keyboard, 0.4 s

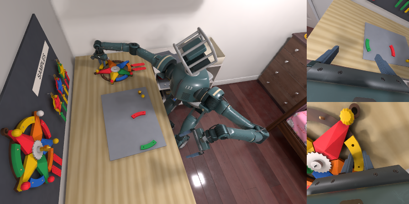R -417 1046 1183, 0 100 0, -94 0 35, 28. L 218 864 343, -76 64 -10, -24 -13 96, 110. Base. Camera 1077, 4 81 59, 100 -5 0

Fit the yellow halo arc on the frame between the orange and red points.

R> f8 x27
